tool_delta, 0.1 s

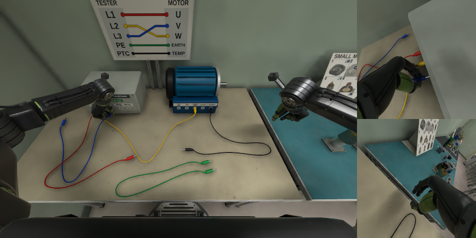R 438 442 356, -2 100 7, 95 0 30, 21, tips 15 29 124, 24 65 125, 7 65 125, -10 40 66, -22 39 60. L -370 530 454, 15 96 24, 97 -19 13, 7, tips 14 -34 124, 24 -57 126, 7 -57 125, -10 -43 56, -22 -42 51. Base. Head 0 52. Camera 584, 0 79 62, 100 0 0

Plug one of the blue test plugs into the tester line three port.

R500500500500500500501t500500500i500500500m500500500r500501499l500500500 L502501500500500500493t502482494i498510497m499509496r500500500l500500500 B500500500
